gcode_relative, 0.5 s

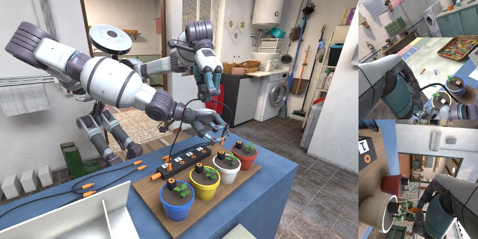R 1007 -233 162, 87 -19 -46, 29 95 15, 0, tips 24 44 132, 27 69 135, 9 56 78. L 948 -273 294, 11 -14 -98, -76 62 -18, 0, tips 24 -49 133, 28 -64 135, 9 -56 79. Base. Camera 1166 -744 455, -51 76 -39, 83 56 0

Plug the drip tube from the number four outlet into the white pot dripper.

T1 G91 G1 X1.8 Y-0.4 Z-6.4 A0.0 B0.0 C0.0 S0.5
T2 G91 G1 X3.8 Y0.2 Z-4.9 A0.8 B-0.5 C0.4 S0.0
